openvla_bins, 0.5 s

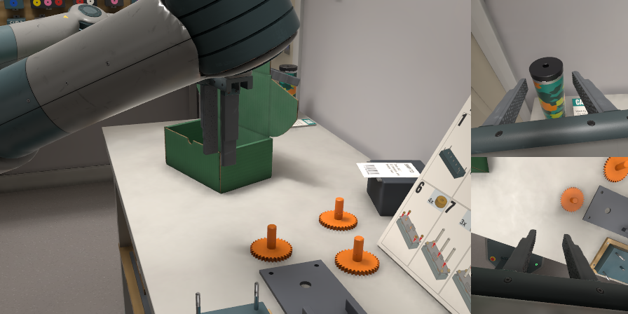R -27 -8 920, -1 93 36, 51 31 -80, 50. L 154 -236 1664, 86 19 48, 40 33 -86, 85. Base. Camera 501, 1 -93 -36

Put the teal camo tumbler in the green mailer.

128 128 128 128 128 128 100 129 127 129 128 129 128 89 128 128 128
